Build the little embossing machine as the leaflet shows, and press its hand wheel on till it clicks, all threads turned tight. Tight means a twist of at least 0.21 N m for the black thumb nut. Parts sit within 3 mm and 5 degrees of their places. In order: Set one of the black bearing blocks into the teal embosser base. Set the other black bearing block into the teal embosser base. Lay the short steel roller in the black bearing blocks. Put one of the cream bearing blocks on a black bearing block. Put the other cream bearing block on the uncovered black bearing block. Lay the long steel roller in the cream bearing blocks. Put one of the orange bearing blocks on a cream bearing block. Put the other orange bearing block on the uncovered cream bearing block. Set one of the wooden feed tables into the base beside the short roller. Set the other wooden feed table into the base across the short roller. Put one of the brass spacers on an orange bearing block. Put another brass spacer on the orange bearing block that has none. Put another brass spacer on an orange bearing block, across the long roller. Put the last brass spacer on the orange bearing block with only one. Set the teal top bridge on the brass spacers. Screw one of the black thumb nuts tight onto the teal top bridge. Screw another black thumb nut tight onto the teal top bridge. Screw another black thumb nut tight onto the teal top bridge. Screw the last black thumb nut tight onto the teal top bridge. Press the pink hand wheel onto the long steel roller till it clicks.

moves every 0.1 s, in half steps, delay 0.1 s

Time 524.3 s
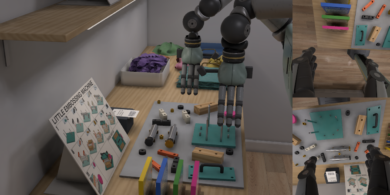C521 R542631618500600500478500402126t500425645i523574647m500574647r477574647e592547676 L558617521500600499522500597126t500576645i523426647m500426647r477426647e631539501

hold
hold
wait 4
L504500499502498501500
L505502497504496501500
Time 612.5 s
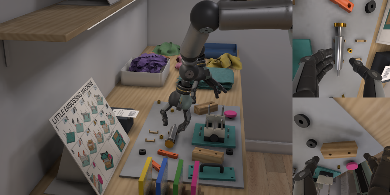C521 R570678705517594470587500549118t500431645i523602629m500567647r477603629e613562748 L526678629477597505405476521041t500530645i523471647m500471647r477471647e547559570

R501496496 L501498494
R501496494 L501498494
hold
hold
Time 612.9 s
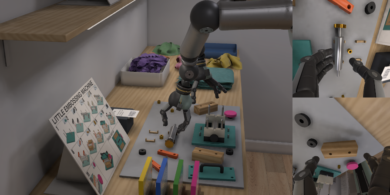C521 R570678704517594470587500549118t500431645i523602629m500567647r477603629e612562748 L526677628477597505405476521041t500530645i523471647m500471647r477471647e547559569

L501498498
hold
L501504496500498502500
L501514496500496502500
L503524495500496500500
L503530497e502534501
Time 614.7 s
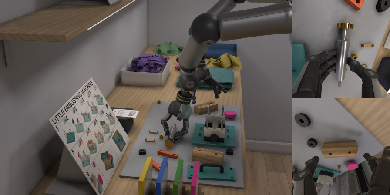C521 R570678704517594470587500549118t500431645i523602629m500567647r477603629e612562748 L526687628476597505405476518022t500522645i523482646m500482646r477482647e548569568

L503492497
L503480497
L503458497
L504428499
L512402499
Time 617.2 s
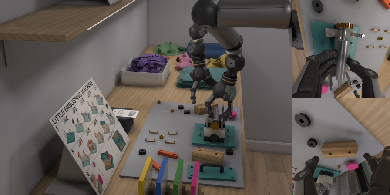C521 R570678704517594470587500549118t500431645i523602629m500567647r477603629e613563748 L569670633476597504405476518021t500521644i523482646m500482646r477482647e549559583

hold
L501502496
L501508496
L501512496
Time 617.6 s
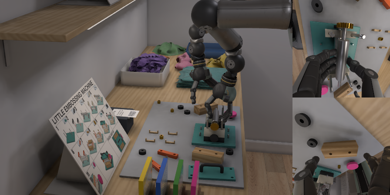C521 R570678704517594470587500549118t500431645i523602629m500567647r477603629e613563748 L569671632476597504405476518021t500521644i523482646m500482646r477482647e549560583

L501514498
L503512497
L503506497
hold
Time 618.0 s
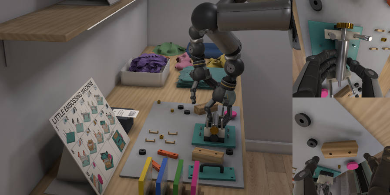C521 R570678704517594470587500549118t500431645i523602629m500567647r477603629e613563748 L569675632476597504405476518021t500521644i523482646m500482646r477482647e549563582

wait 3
L501500498t500485495i500508498m500508498r500509498
Lt500501500i500501500m500501500r500501500
Li500499500m500499500r500499500
hold
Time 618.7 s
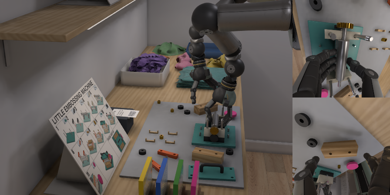C521 R570678704517594470587500549118t500431645i523602629m500567647r477603629e612563748 L569675632476597504405476518024t500523645i523481647m500481647r477481647e549563583

Lt500500499i500499500m500499500r500499500
Li500499500m500499500r500499500
Lt500504500i500495500m500495500r500495500
Lt500507500i500492499m500492499r500491499
Li500494500m500494500r500494500
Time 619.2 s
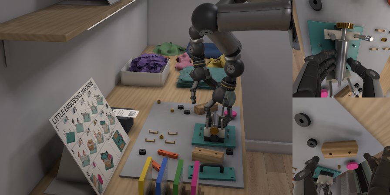C521 R570678704517594470587500549118t500431645i523602629m500567647r477603629e612563748 L569675632476597504405476518029t500525644i523478647m500478647r477478647e549563583

Lt500503501
Lr500499500
hold
Lt500499500
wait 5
L501494498
L501484498
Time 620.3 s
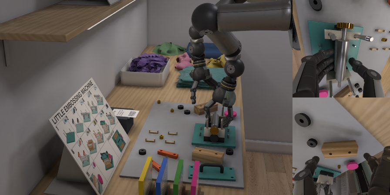C521 R570678704517594470587500549118t500431645i523602629m500567647r477603629e612563748 L569675632476597504405476518038t500529645i523473647m500473647r477473647e549563583

L501468498
Re493502497 L501450498498500500500e498458499
Re495500497 L501444498e500454498
L501450498e499464496
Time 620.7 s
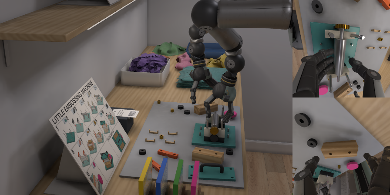C521 R570678704517594470587500549118t500431645i523602629m500567647r477603629e612563748 L569669632476597504405476518038t500529645i523473647m500473647r477473647e549558582

L503462497e499476494
L501474498e501480494
L501486498
hold
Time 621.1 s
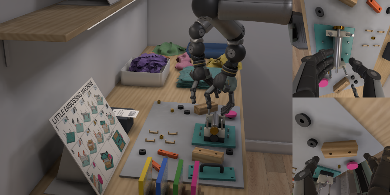C521 R570677704517594470587500549118t500431645i523602629m500567647r477603629e612562748 L569660632476597503405476519038t500529645i523473647m500473647r477473647e549552582

hold
hold
hold
hold
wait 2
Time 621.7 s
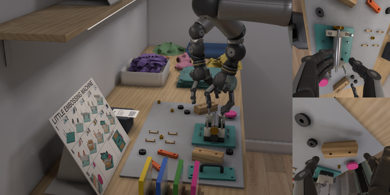C521 R570678704517594470587500549118t500431645i523602629m500567647r477603629e613563748 L569659632476597503405476518038t500529645i523473647m500473647r477473647e549551582

hold
Lt500502501i500496501m500498501r500496501
Lt500514504i500483502m500486503r500483502
Lt500527504i500457501m500470503r500457500
Lt500538501i500434485m500460500r500434485
Lt500535497i500444481m500466496r500444481
hold
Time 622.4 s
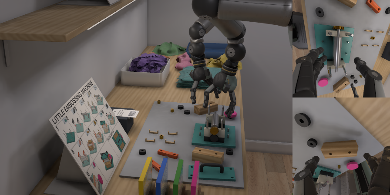C521 R570678704517594470587500549118t500431645i523602629m500567647r477603629e613563748 L569659632476597503405476518086t500550650i523434648m500447651r477433648e549551582

Lt500514496i500486490m500491497r500486490
Li500493495
L501500498i500497498r500497497
L499494494500502500500t500498499i500498499m500504500
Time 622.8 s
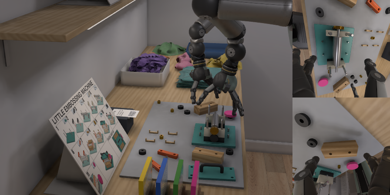C521 R570678704517594470587500549118t500431645i523602629m500567647r477603629e613563748 L569659632476597503405476519126t500573646i523399630m500426646r477399630e549551582

L493482489500504498500t500494499m500508500
L475472473500506498500t500491500m500511500
L451472450498506499500t500490500m500511500r500499500
L438476437498510499500t500490500m500511500
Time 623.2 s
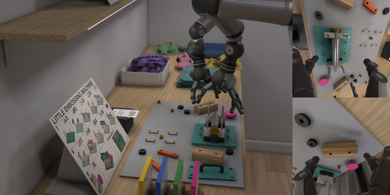C521 R570678704517594470587500549118t500431645i523602629m500567647r477603629e613563748 L566656630477597504405477521117t500569645i523398630m500434647r477398629e548548576

L435484435495520495500t500492500m500505500
L433490434492526494500m500501500e502478405
L428492431492530494500t500498501i500501500m500513501r500502502e507482410
L423494426492530494500t500505499i500499499m500501500r500501500e512486411
